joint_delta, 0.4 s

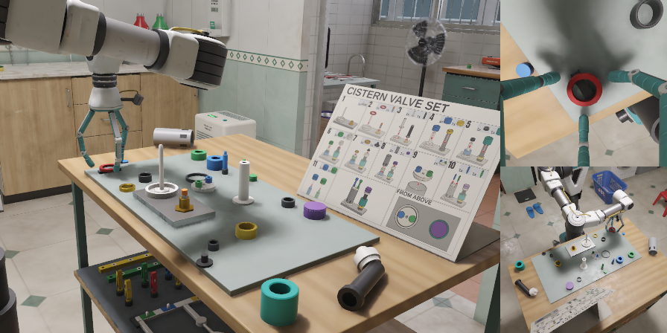R joints 78 11 -89 98 -105 90 65, 388 113 836, 0 0 -100, -92 -38 0, 75, tips 0 -43 199, 38 22 200, -38 22 200. Torso joints 344. Base. Camera -204 -1025 1240, 66 68 -31, 72 -69 3

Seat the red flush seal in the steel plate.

R495501496499492494502484t500508500i492496500m507496500 B500500500
